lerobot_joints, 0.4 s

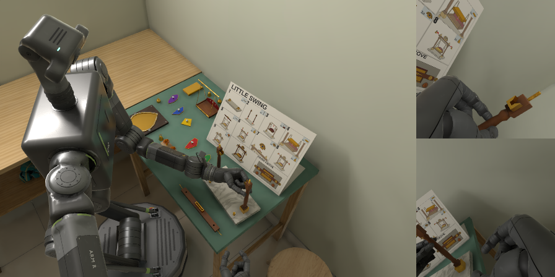R joints 75 77 -124 87 -141 -44 -71, 422 -341 149, 11 94 -31, 99 -11 2, 15, tips 15 26 124, 15 68 125, 7 44 74, -10 40 66, -22 39 60. L joints 11 -5 -35 83 -53 -6 146, 506 -130 153, 39 -92 1, -92 -39 1, 2, tips 16 -34 124, 16 -57 126, 6 -45 63, -10 -43 56, -22 -42 51. Torso joints 354. Base. Camera 297 -648 1110, 9 63 -77, 99 -13 0
{"right_j1.pos": 75.4, "right_j2.pos": 77.1, "right_j3.pos": -123.6, "right_j4.pos": 87.4, "right_j5.pos": -141.2, "right_j6.pos": -43.6, "right_j7.pos": -71.0, "right_grip.pos": 16, "right_thumb_x.pos": 15.3, "right_thumb_y.pos": 25.6, "right_thumb_z.pos": 124.0, "right_index_x.pos": 15.4, "right_index_y.pos": 68.2, "right_index_z.pos": 125.2, "right_middle_x.pos": 6.7, "right_middle_y.pos": 44.0, "right_middle_z.pos": 73.8, "right_ring_x.pos": -9.9, "right_ring_y.pos": 40.3, "right_ring_z.pos": 65.6, "right_little_x.pos": -21.6, "right_little_y.pos": 38.9, "right_little_z.pos": 59.6, "left_j1.pos": 10.6, "left_j2.pos": -4.9, "left_j3.pos": -34.7, "left_j4.pos": 82.6, "left_j5.pos": -53.1, "left_j6.pos": -6.2, "left_j7.pos": 145.7, "left_grip.pos": 2, "left_thumb_x.pos": 16.0, "left_thumb_y.pos": -33.7, "left_thumb_z.pos": 123.7, "left_index_x.pos": 15.9, "left_index_y.pos": -57.1, "left_index_z.pos": 125.5, "left_middle_x.pos": 6.5, "left_middle_y.pos": -45.0, "left_middle_z.pos": 62.7, "left_ring_x.pos": -10.0, "left_ring_y.pos": -43.2, "left_ring_z.pos": 55.6, "left_little_x.pos": -21.8, "left_little_y.pos": -41.9, "left_little_z.pos": 50.8, "t1.pos": 354.2, "forward.pos": 0.0, "left.pos": 0.0, "turn_left.pos": 0.0}

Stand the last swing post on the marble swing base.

{"right_j1.pos": 75.4, "right_j2.pos": 77.1, "right_j3.pos": -123.6, "right_j4.pos": 87.4, "right_j5.pos": -141.2, "right_j6.pos": -43.6, "right_j7.pos": -70.9, "right_grip.pos": 16, "right_thumb_x.pos": 15.2, "right_thumb_y.pos": 25.8, "right_thumb_z.pos": 124.0, "right_index_x.pos": 15.0, "right_index_y.pos": 68.4, "right_index_z.pos": 125.0, "right_middle_x.pos": 6.7, "right_middle_y.pos": 44.1, "right_middle_z.pos": 74.0, "right_ring_x.pos": -10.0, "right_ring_y.pos": 40.2, "right_ring_z.pos": 65.4, "right_little_x.pos": -21.3, "right_little_y.pos": 39.0, "right_little_z.pos": 59.7, "left_j1.pos": 10.7, "left_j2.pos": -4.8, "left_j3.pos": -34.9, "left_j4.pos": 82.6, "left_j5.pos": -52.9, "left_j6.pos": -6.4, "left_j7.pos": 145.7, "left_grip.pos": 7, "left_thumb_x.pos": 16.2, "left_thumb_y.pos": -29.7, "left_thumb_z.pos": 124.0, "left_index_x.pos": 15.9, "left_index_y.pos": -60.0, "left_index_z.pos": 125.8, "left_middle_x.pos": 6.4, "left_middle_y.pos": -44.4, "left_middle_z.pos": 62.8, "left_ring_x.pos": -10.3, "left_ring_y.pos": -42.6, "left_ring_z.pos": 55.8, "left_little_x.pos": -21.2, "left_little_y.pos": -41.1, "left_little_z.pos": 50.9, "t1.pos": 354.1, "forward.pos": 0.0, "left.pos": -0.1, "turn_left.pos": 0.0}
